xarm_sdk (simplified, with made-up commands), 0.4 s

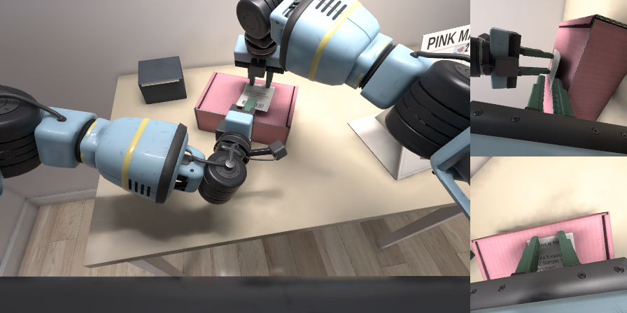R 684 -66 895, 30 -8 -95, -26 -96 0, 30. L 576 -36 905, 95 -28 -14, -14 4 -99, 14. Base. Head 0 56. Camera 192 0 1276, 56 0 -83, 0 -100 0
right.set_servo_cartesian([684.5, -65.7, 895.0, -180.0, -18.1, -15.2])
right.set_gripper_position(234)
left.set_servo_cartesian([576.3, -35.7, 905.4, -98.3, -0.1, -106.5])
left.set_gripper_position(108)
base.move(0.0, 0.0, 0.0)
head.move(-0.1, 55.9)

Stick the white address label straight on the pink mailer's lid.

right.set_servo_cartesian([685.1, -66.7, 890.2, -180.1, -17.9, -15.2])
left.set_servo_cartesian([560.9, 13.6, 911.6, -98.3, -0.1, -106.5])
base.move(0.0, -0.1, 0.0)
head.move(0.1, 56.0)
